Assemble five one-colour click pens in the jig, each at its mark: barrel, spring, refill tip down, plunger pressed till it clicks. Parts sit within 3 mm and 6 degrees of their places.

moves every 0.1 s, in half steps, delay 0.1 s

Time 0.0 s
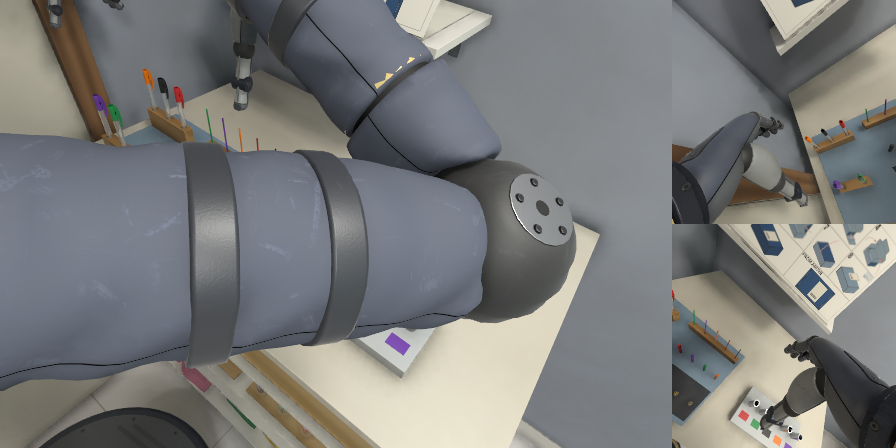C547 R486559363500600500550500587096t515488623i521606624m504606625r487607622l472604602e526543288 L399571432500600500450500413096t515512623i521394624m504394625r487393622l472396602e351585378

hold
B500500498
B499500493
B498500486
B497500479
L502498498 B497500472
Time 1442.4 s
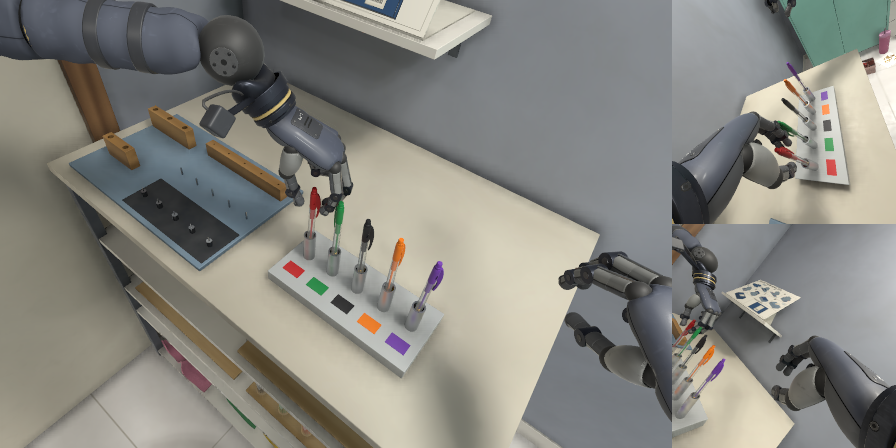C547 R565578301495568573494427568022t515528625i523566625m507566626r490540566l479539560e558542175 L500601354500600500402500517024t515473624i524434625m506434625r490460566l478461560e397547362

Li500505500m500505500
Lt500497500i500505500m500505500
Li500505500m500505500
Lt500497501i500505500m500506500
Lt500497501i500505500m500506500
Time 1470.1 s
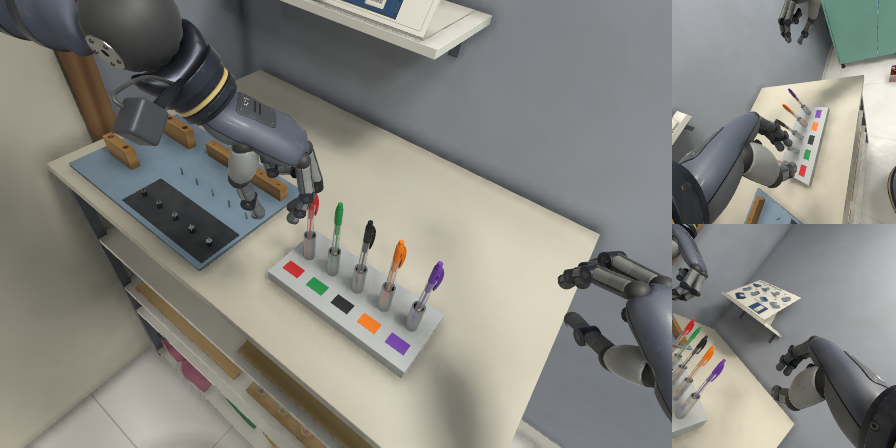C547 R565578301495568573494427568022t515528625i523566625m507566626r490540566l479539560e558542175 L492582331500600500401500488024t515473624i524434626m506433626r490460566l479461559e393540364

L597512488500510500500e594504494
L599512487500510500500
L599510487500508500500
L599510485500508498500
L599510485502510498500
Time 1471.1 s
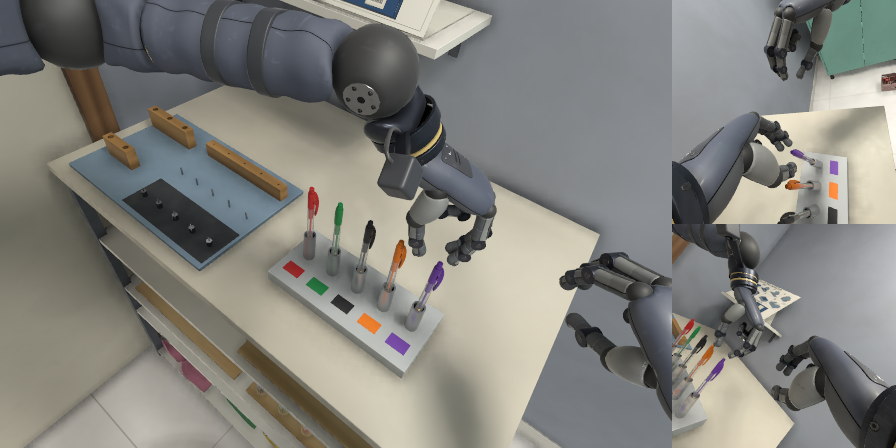C547 R565578301495568573494427568022t515528625i523565625m507566626r490540566l479539560e558542175 L538588324499600500400499503024t515473624i524434626m506433626r490460566l479461559e438542353

hold
hold
hold
L498512498
L498526498
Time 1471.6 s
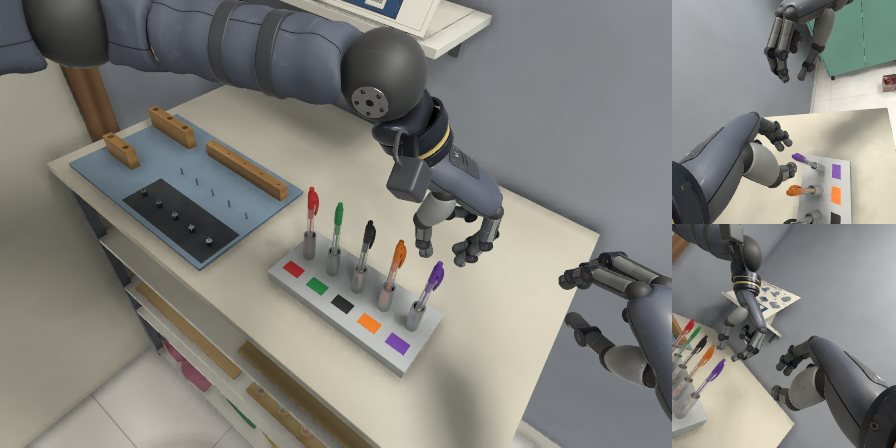C547 R565578301495568573494427568022t515528625i523566625m507566626r490540566l479539560e558542175 L539588324500600500400500503024t515473624i524434626m506433626r490460566l479461559e439542352

L498542500
L500550500
L500546500
L500532500
L498518500
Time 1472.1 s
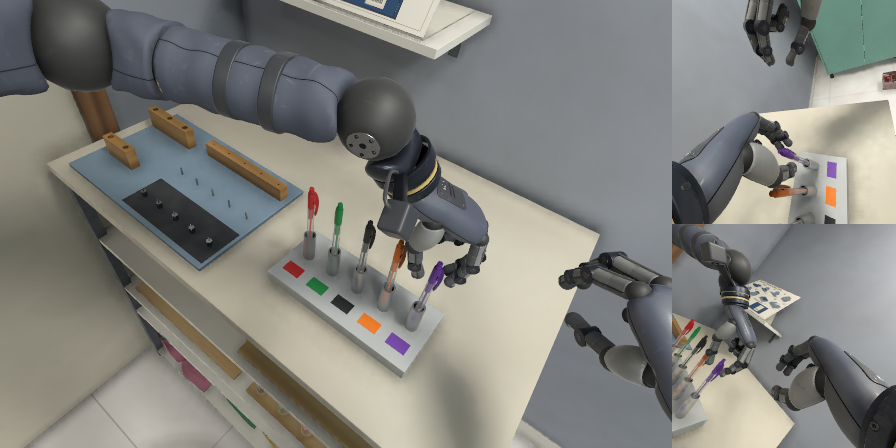C547 R565578301495568573494427568022t515528625i523565625m507566626r490540566l479539560e558542175 L539599324500600500400500503024t515473624i524434626m506433626r490460566l479461559e439547351

hold
hold
Lt500495500i500506500m500505500
Lm500506500
Lt500495500i500507500m500506500
Lt500495500i500507500m500506500
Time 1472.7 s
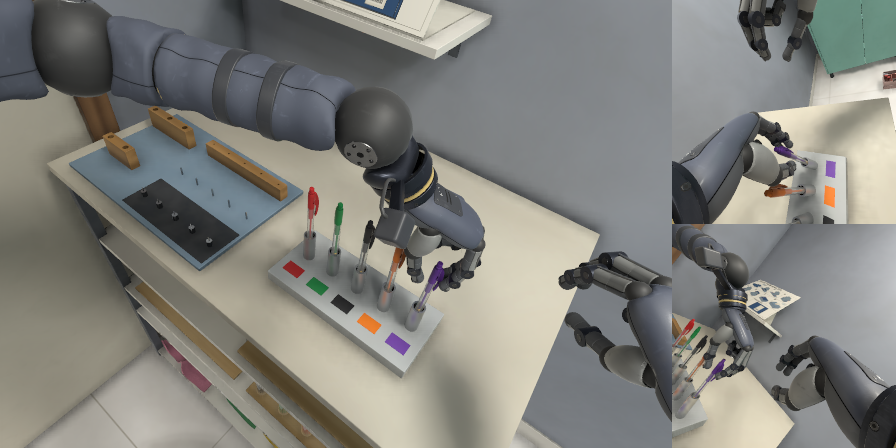C547 R565578301495568573494427568022t515528625i523565625m507566626r490540566l479539560e558542175 L539601324500600500400500503016t515469624i524439626m506437626r490460566l479461559e439549351

Lt500495500i500507500m500506500
Lt500495500i499507499m500506499
Lt500495500m500506499
Lt500498499m500501499
Lt501495498m500501499r500499498l500500499
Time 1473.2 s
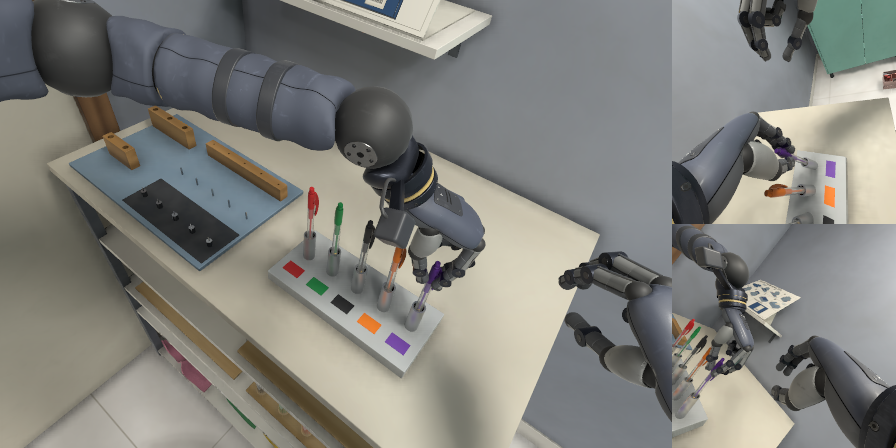C547 R565578301495568573494427568022t515528625i523566625m507566626r490540566l479539560e558542175 L539600324500600500400500503003t515464625i524447626m506445626r490460566l479461559e439549351

Lr500500497l500500498
Lr500500497l500500498
Lt500496499m500502499r500500497l500499498
hold
hold
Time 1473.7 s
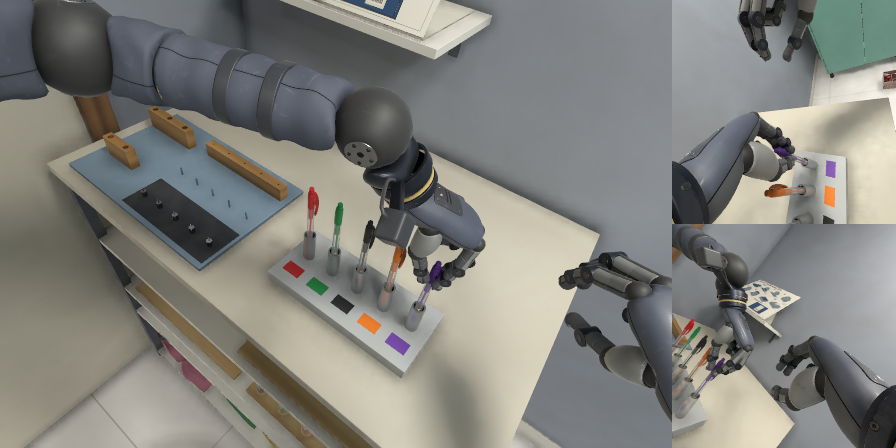C547 R565578301495568573494427568022t515528625i523566625m507566626r490540566l479539560e558542175 L539600324500600500400500503002t515463624i524447626m506445625r490460562l479460556e439549351

L500496500
L500494500502498500500
L498494500502492498500
L496496501500484500500
L496498501500478500500
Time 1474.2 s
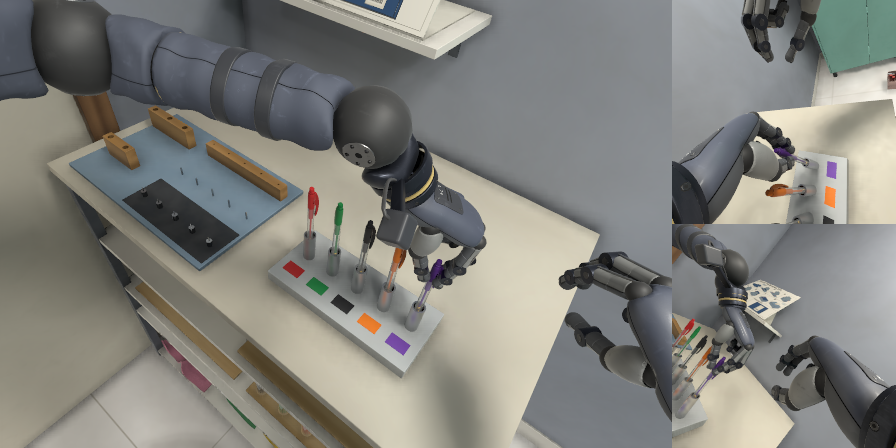C547 R565578301495568573494427568022t515528625i523566625m507566626r490540566l479539560e558542175 L539600324501600500400501499002t515463624i524447626m506445625r490460562l479460556e438548351

L498500500500478500500
L500500500500478500500
L500500500500480500500
L500502498500488500500
L500506498
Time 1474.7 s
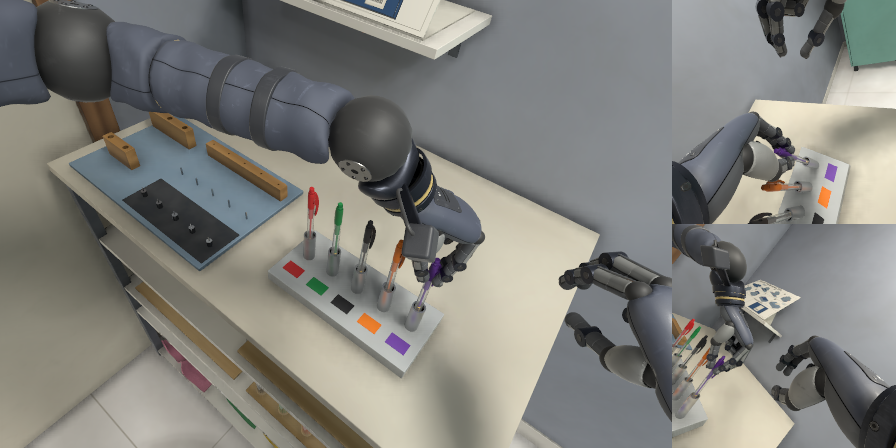C547 R565578301495568573494427568022t515528625i523566625m507566626r490540566l479539560e558542175 L538600324500600500402500480002t515463624i524447626m506445625r490460562l479460556e439550350

L500504500
L500502500500500500500t500497499r500499499l500500499
Lt500499500i500501500m500501500r500500499
Lt500501500i500499500m500499500r500501500l500500501
Lt500502500i500498500m500498500r500500501l500500501
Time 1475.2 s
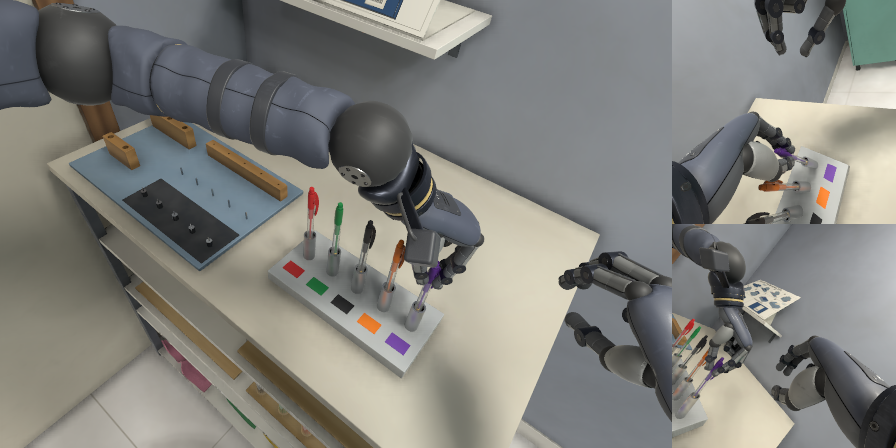C547 R565578301495568573494427568022t515528625i523566625m507566626r490540566l479539560e558542175 L539600324500600500402500479003t515464625i524447626m506445625r490459561l478460555e439550349

Lt500503500i500496500m500496500
Lt500504500i500495500m500495500
Lt500508500i500487500m500491500r500500502l500500501
Lt500506500i500490500l501501502
Lr500500502l501501503
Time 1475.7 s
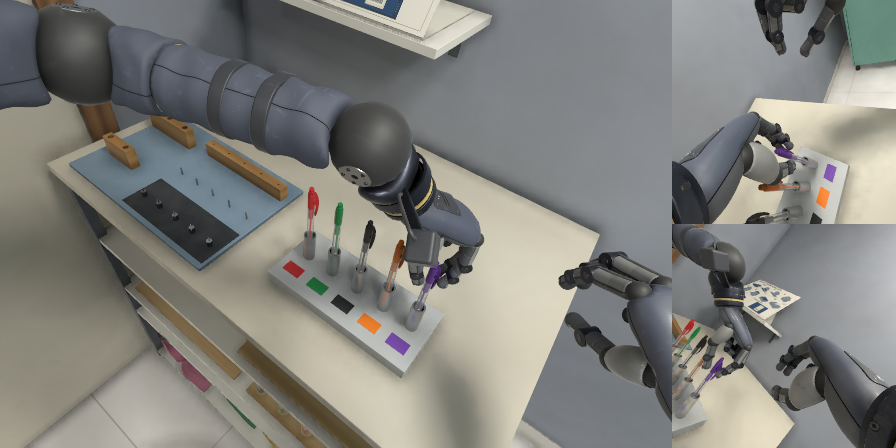C547 R565578301495568573494427568022t515528625i523566625m507566626r490540566l479539560e558542175 L539600324500600500402500479019t515471625i524437626m506436625r490460563l478460557e439550349

Lr500500502l500500502
Lr500500502l500500501
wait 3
L498484500e501488504
L498468500e501476508
L498444500
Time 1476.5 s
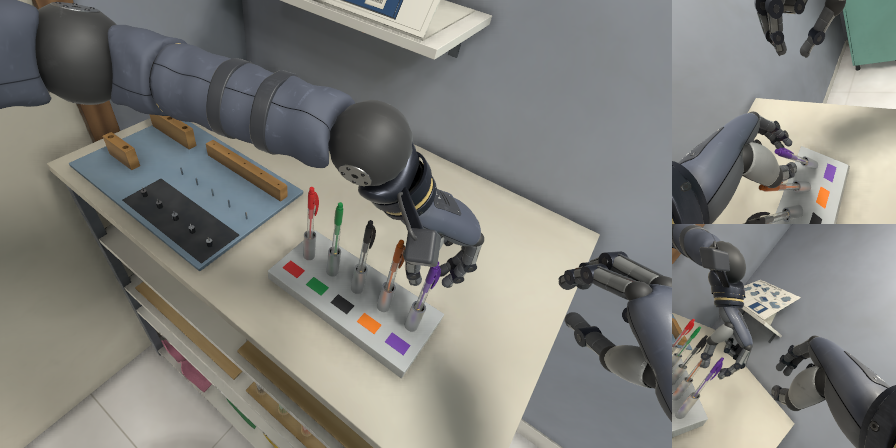C547 R565578301495568573494427568022t515528625i523566625m507566626r490540566l479539560e558542175 L538598324500600500402500479024t515473625i524433626m506434625r490460566l479461559e440548350

L490432497
L456438490
L418456482
L400470478
L396476479e434488530
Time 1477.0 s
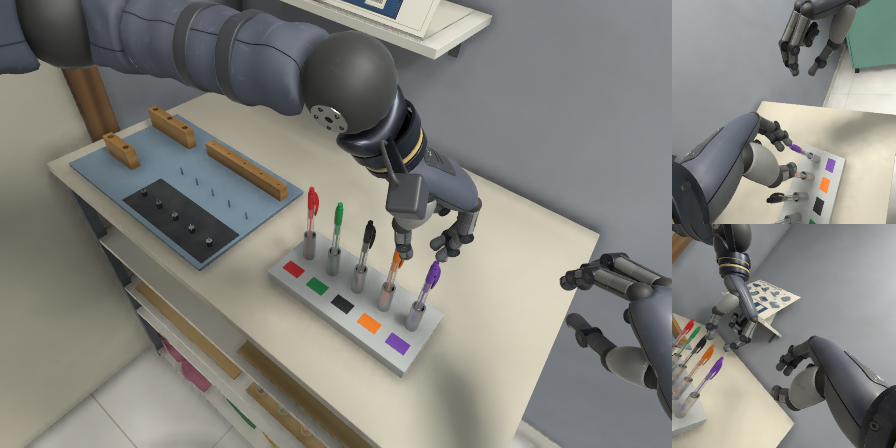C547 R565579301495568573494427568022t515528625i523566625m507566626r490540566l479539560e558542175 L530585322501600500402501479024t515473625i524433626m506434625r490460566l479461559e434543355

L404482480
L418484480
L439490485
L460494490
L479496495
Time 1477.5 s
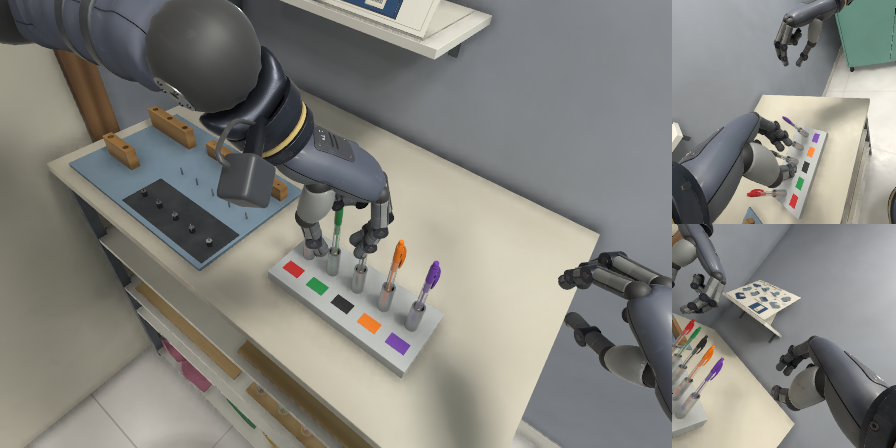C547 R565578301495568573494427568022t515528625i523566625m507566626r490540566l479539560e558542175 L507580317501600500402501479024t515473625i524433626m506434625r490460566l479461559e418541361

hold
L500500500
hold
Rt500496500i500503500m500503500 Lt500503500i500497500m500496500
Rt500488500i500512500m500512500 Lt500512500i500488500m500488500
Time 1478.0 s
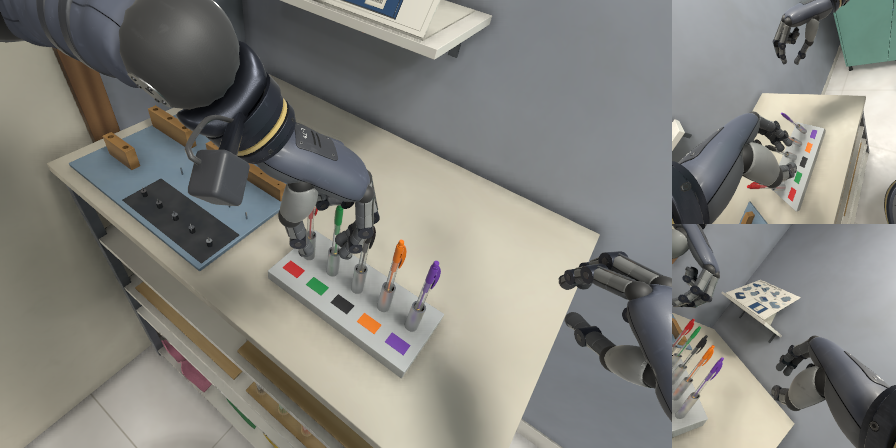C547 R565578301495568573494427568022t515528625i523566625m507566626r490540566l479539560e558542175 L504579316500600500402500479024t515473625i524433626m506434625r490460566l479461559e417541362

Rt500480500i500519500m500519500 Lt500519500i500481500m500481500
Rt500476500i500524500m500524500 Lt500524500i500476500m500476500
Rt500474499i500525499m500525499 Lt501524500i500475499m500475500
Rt500479498i500520498m500521499 Lt501520499i499483499m500480500
Lt500512498i499492499
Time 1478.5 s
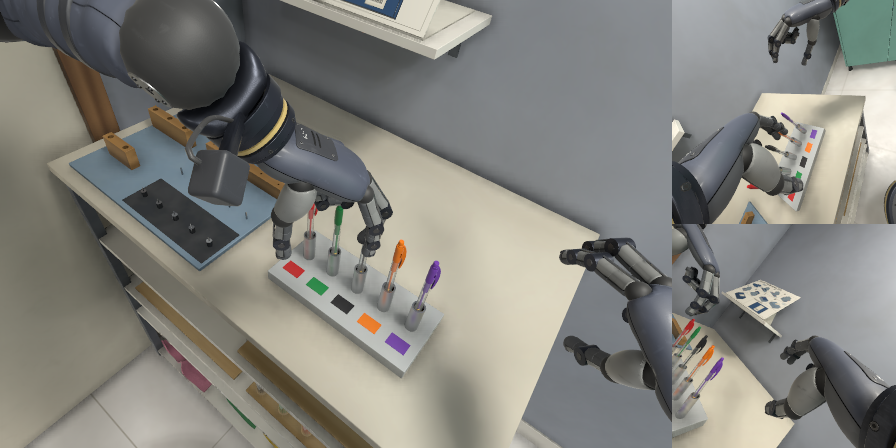C547 R565578301495568573494427568079t515500625i524594626m507594626r490540566l479539560e558542175 L504579316500600500402500479081t515500625i524404626m506405626r490460566l479461559e417541361

Li500496499
hold
Ri500501500
hold
hold
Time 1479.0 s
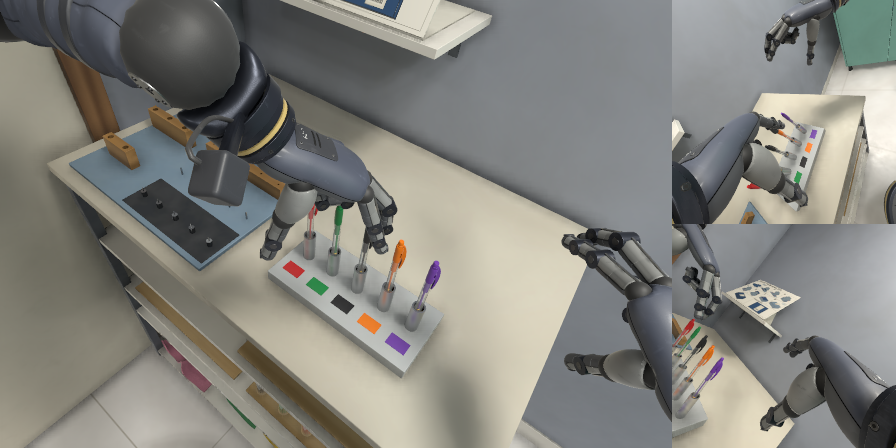C547 R565578301495568573494427568096t515488623i524606624m507606625r490540566l479539560e558542175 L504579316500600500402500479096t515512623i524395625m506394626r490460566l479461559e417541361

hold
hold
hold
hold
hold
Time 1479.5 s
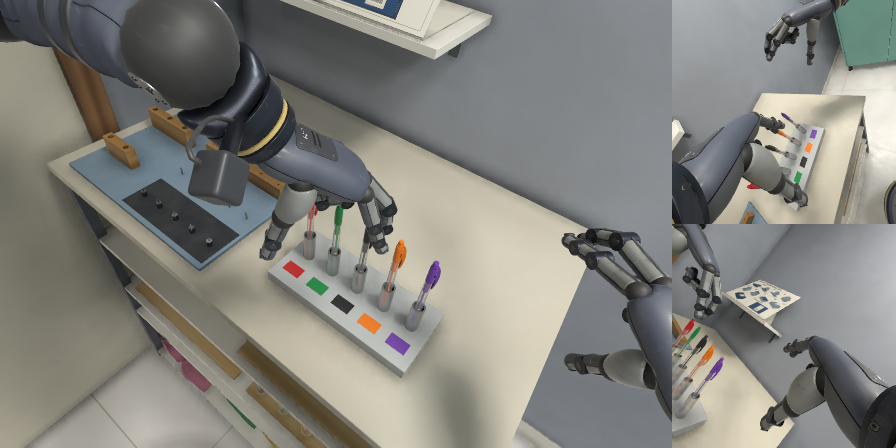C547 R565578301495568573494427568096t515488623i524606624m507606625r490540566l479539560e558542175 L504579316500600500402500479096t515512623i524395625m506394626r490460566l479461559e417541361

hold
hold
hold
hold
hold
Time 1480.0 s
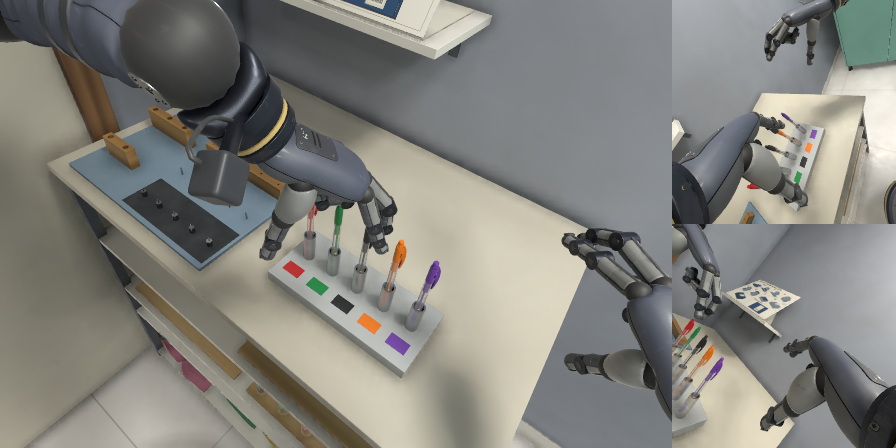C547 R565578301495568573494427568096t515488623i524606624m507606625r490540566l479539560e558542175 L504579316500600500402500479096t515512623i524395625m506394626r490460566l479461559e417541361

done
